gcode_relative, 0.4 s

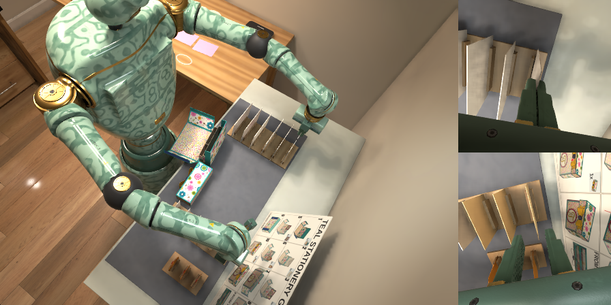R 638 -269 960, -3 1 -100, 100 0 -3, 28. L 637 258 964, -3 0 -100, 100 0 -3, 0. Base. Camera 667 -402 1875, -20 41 -89, 83 55 7

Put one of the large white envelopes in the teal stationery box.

T2 G91 G1 X-4.0 Y-3.6 Z81.8 A0.0 B0.0 C0.0 S0.3
